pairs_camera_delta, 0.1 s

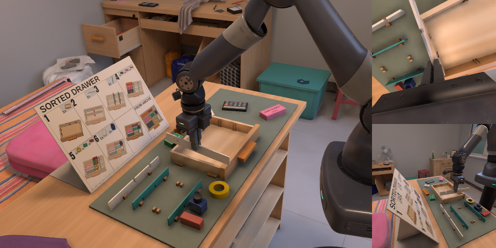R 30 63 1087, 7 85 53, 62 -46 64, 3. Base. Camera 741, -7 -84 -53

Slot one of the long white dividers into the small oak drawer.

position x=+21 y=-17 z=+24 rotation rx=+1.7 ry=+19.4 rz=+11.9 grip=-3 | base forward=+0 left=+0 turn_left=+0.0
